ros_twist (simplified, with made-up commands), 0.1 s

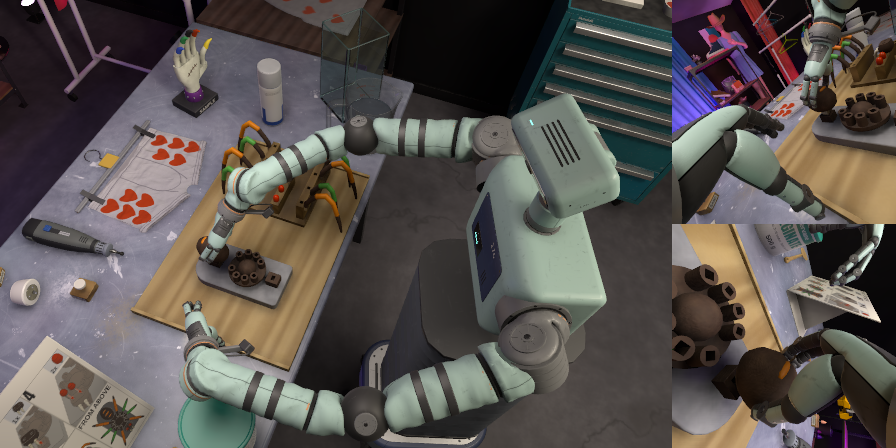R 670 -86 1081, 42 -14 -90, 32 95 0, 49, tips 15 5 104, 20 68 105, 4 66 105. L 635 127 1126, -5 -40 -92, -62 73 -28, 81, tips 13 10 103, 18 -89 104, 3 -90 105. Base. Camera 401 546 2173, -2 -55 -83, -100 -3 5

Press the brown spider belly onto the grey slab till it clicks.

right_twist: {linear: {x: 0.001, y: -0.005, z: -0.034}, angular: {x: 0.00, y: 0.00, z: 0.00}}
right_gripper: {position: 0.034}
right_thumb: {thumb_x: 0.000, thumb_y: 0.000, thumb_z: 0.000}
right_index: {index_x: 0.000, index_y: 0.000, index_z: 0.000}
right_middle: {middle_x: 0.000, middle_y: 0.000, middle_z: 0.000}
left_twist: {linear: {x: 0.000, y: 0.000, z: 0.000}, angular: {x: 0.00, y: 0.00, z: 0.00}}
left_gripper: {position: 0.081}
left_thumb: {thumb_x: 0.000, thumb_y: 0.000, thumb_z: 0.000}
left_index: {index_x: 0.000, index_y: 0.000, index_z: 0.000}
left_middle: {middle_x: 0.000, middle_y: 0.000, middle_z: 0.000}
cmd_vel: {linear: {x: 0.000, y: 0.000}, angular: {z: 0.00}}
